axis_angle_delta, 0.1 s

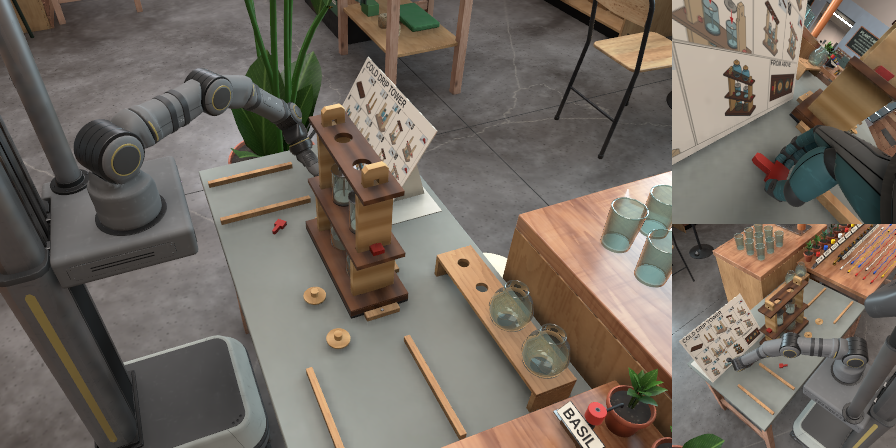R 545 178 14, 15 2 -99, 13 -99 0, 21, tips 13 23 104, 17 56 105, 3 57 105. Base. Camera 173 -1024 1011, 24 70 -67, 94 -34 -3

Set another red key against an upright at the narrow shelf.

position: 0.0 0.0 0.2; gripper: 0.6; thumb: 0.2 2.2 -0.8; index: 0.0 -1.6 -0.5; middle: 0.0 -0.8 -0.3
base: 0.0 0.0 0.0
